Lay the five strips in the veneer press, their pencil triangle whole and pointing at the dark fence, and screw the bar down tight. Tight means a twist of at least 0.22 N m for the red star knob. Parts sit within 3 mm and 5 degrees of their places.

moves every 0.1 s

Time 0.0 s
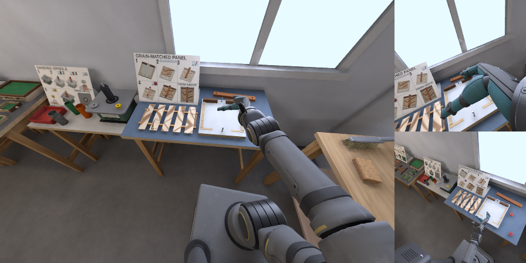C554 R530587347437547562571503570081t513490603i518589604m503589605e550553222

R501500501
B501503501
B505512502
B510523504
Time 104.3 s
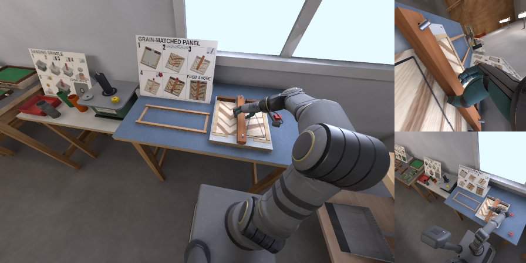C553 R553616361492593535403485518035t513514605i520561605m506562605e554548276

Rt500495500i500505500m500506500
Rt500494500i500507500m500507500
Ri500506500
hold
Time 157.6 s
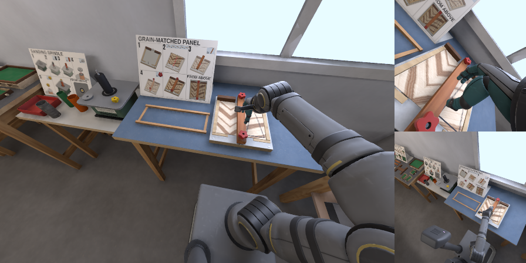C553 R550601344501600501512499599050t512508604i520570605m505571605e558548240

R492508455499477501500e535524461
R494513465499478500500e532522472
R496519477498479500500e528518485
R498523487498481500500e523513495
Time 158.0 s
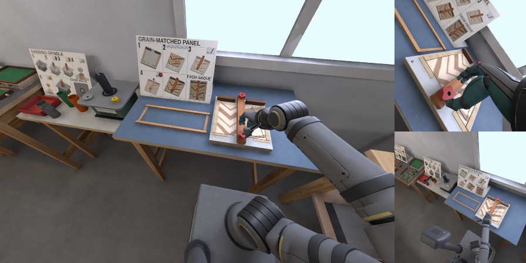C553 R548605331500600501486499599050t512508604i520570605m505571605e569555229

R499519495499487500500
hold
hold
hold
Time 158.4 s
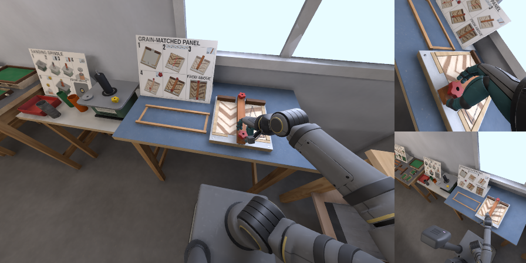C553 R547609330501600500475500597050t512508604i520570605m505571605e572557229

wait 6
R501500502
R501500502500500501500
hold
hold
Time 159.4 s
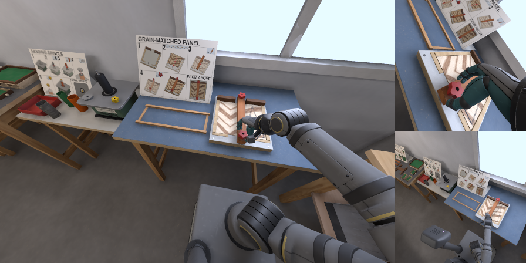C553 R547609330500600500475500597050t512508604i520570605m505571605e573557229

hold
Rt500503500i500497500m500497500
Rt500509500i500492500m500492500
Rt500513500i500488500m500488500
Rt500512500i500488500m500488500
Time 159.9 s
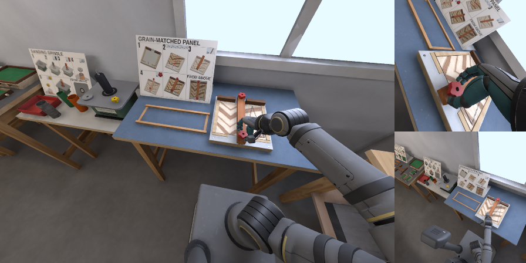C553 R547609330500600500475500597037t512514604i520564605m505564605e573557229

Rt500499500i500495500m500494500
Rt501507499i500499499m500500499
R500500501t502520495i499494498m500496497
Rt503531490i499488497m499490496
R500500501500503500500
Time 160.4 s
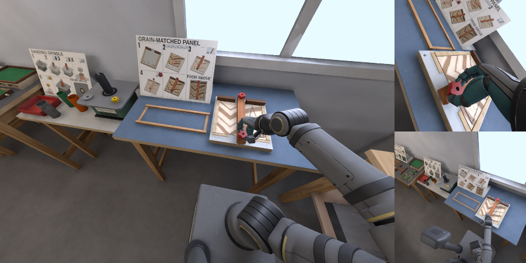C553 R547610330500600500475500597030t513517604i520560605m505560604e573557229

R500499502500519500500t503531490i498484496m499486496
R500499502500538500500
R500499502500552500500t504530489e444481497
R502500502500556500500t507531489i498486496
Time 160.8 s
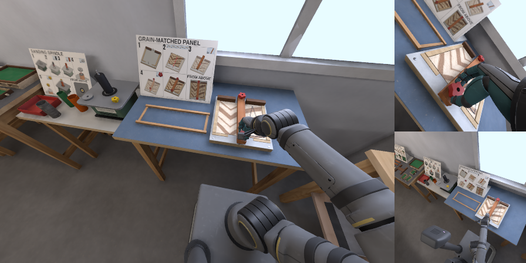C553 R547609330500600500507500600029t505518604i520558605m505561605e562553227

R503500502500542500500t512530489m500484494
R503500501500525500500t516530490
hold
Rt519530490
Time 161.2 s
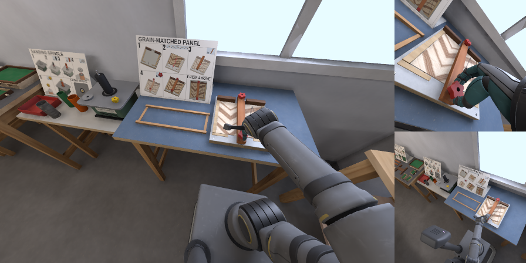C553 R547610330499600500541500591027t502519603i521557605m507560605e553550229

hold
Rt521530489i496486495
Rt511516497i498493498m498493498
Rt499500500i500499500m500499500
Rt499499500i500501500m500501500
Rt500498500i500502500m501502500
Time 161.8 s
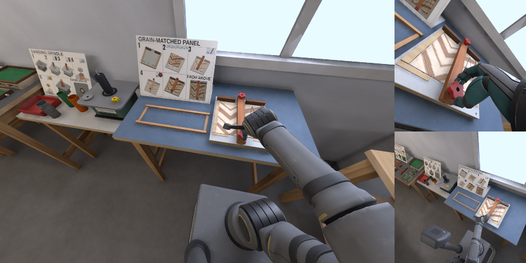C553 R547610330499600500542500591029t501518603i522558605m507560605e552550229

Rt501498500i500502500m500502500
Rt501498500i500503500m500503500
Rt505492500i500508500m500508500
Rt508491501i499510500m499510500
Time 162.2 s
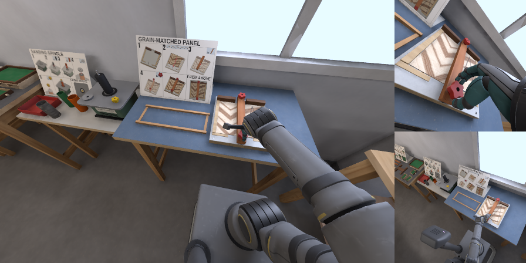C553 R547610330500600500543500590040t504513603i522564605m507566605e552550229

Rt508493501m499507500
Rt506497501m499502500
Rt504499500i499502500m499500500
Rt503500500
hold
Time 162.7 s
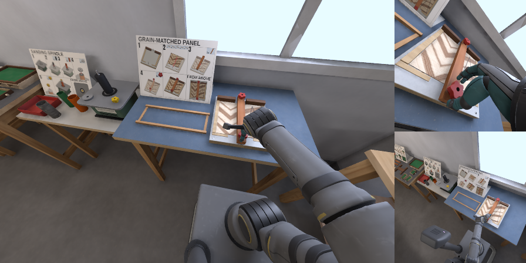C553 R547610330500600500543500590050t512508604i520571605m506571605e552550229

hold
R502486502
R505472504502500499500t500498500i500502500m500502500
R513463508504500499500t500492500i500508500m500508500
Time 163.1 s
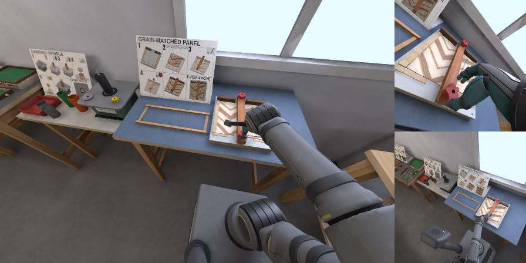C553 R548605331500600501543499590052t512507604i520572605m505572605e552550229

R521461513507500498500t500490500i500510500m500510500
R530463519510500497500
R536465523513500496500
R540467525515500495500m500501500
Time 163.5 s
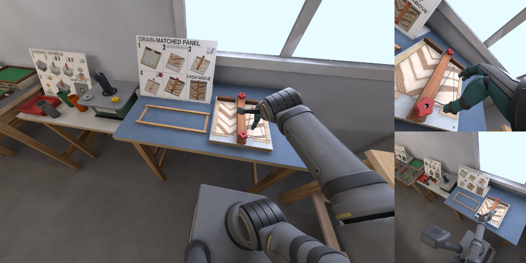C553 R558592337503599512543488590070t512498604i520581605m506581605e553551229

R541467526516500495500
R542467526516500495500
R540469525515500495500e503498508
R529478518511500496500
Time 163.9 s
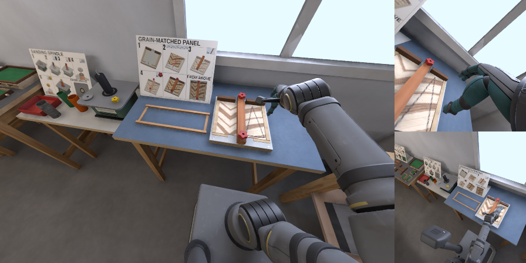C553 R571582346508595529541470586071t512497604i520581605m506581605e553550230

R516488510
hold
hold
hold
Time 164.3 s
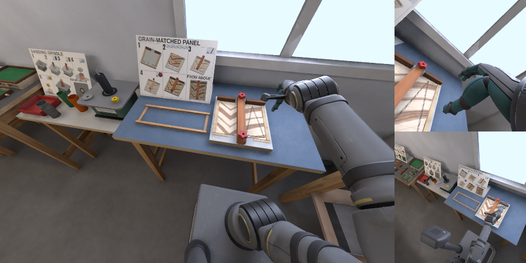C553 R574579348510594533541466585071t512497604i520581605m506581605e553550231

hold
hold
hold
hold
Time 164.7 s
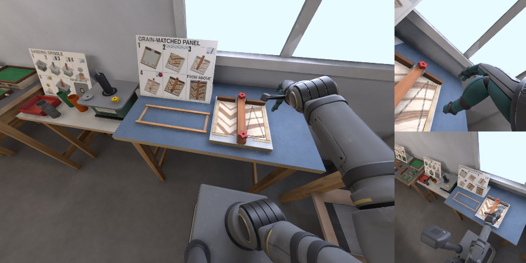C553 R574580348510594533541466585071t512497604i520581605m506581605e553550231

hold
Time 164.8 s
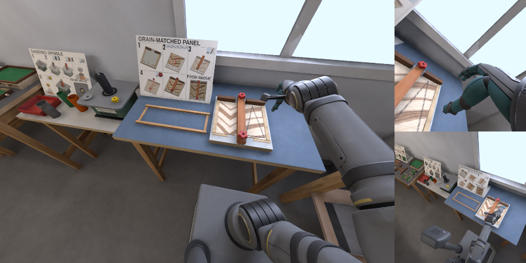C553 R574580348510594533541466585071t512497604i520581605m506581605e553550231

R501500501
done
